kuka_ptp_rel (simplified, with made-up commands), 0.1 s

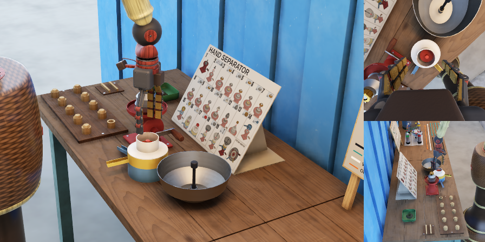R joints 8 21 45 95 1 20 37, 503 -68 157, -1 1 -100, -72 -69 0, 102. Torso joints 372. Camera -122 -1538 956, 40 80 -45, 90 -44 1

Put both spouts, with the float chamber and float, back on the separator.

PTP_REL {A1 0.06, A2 0.57, A3 0.36, A4 -0.31, A5 -0.50, A6 -0.80, A7 0.05}
GRIP(132.0)
